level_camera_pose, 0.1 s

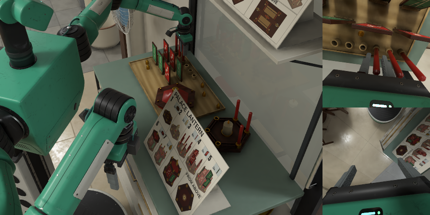R -110 755 562, 0 100 0, 31 0 95, 110. L 95 1134 1581, 0 100 0, -37 0 93, 28. Base. Camera 2064, -1 70 72, 100 2 0
R472689390500600500531500595110 L524783645500600500463500593028 B500500500

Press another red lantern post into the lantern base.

L524783645500600500463500593000
